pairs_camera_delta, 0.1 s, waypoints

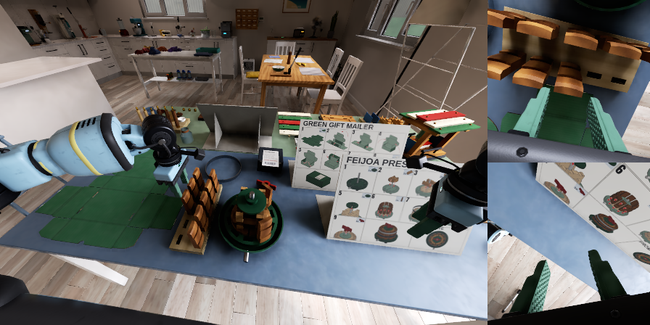R 411 144 383, 1 73 68, 72 -48 51, 48. L -205 81 536, 0 74 68, -13 67 -73, 46. Base. Camera 585, 0 -74 -67

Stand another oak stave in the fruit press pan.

R: position x=+0 y=+0 z=+0 rotation rx=+0.0 ry=-0.1 rz=-0.1 | L: position x=+0 y=+27 z=+25 | base forward=+0 left=+0 turn_left=+0.0
